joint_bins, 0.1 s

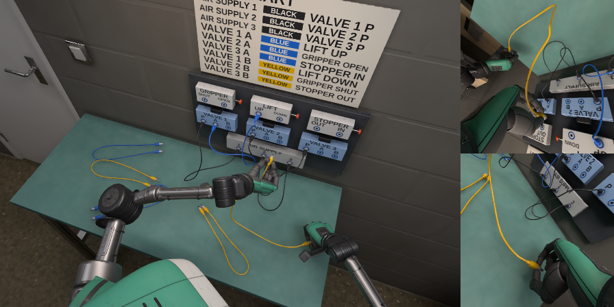R joints 112 76 -105 115 87 -48 7, 515 -248 51, -2 0 -100, 84 55 -2, 0, tips 18 35 106, 19 57 107, 7 44 65, -9 40 58, -21 40 53. L joints 101 22 -65 105 50 -74 -88, 600 -56 317, 99 -11 -2, 8 58 81, 3, tips 15 -39 124, 24 -57 125, 6 -57 125, -10 -43 56, -22 -42 51. Torso joints 180. Base. Camera 50 -138 1104, 56 20 -80, 34 -94 -1

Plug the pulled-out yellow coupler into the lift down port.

140 120 125 120 144 116 115 0 128 128 128 128 128 128 128 128 128 128 128 128 128 128 128 130 123 127 112 126 132 123 0 128 128 128 128 128 128 128 128 128 128 128 128 128 128 128 129 128 128 128
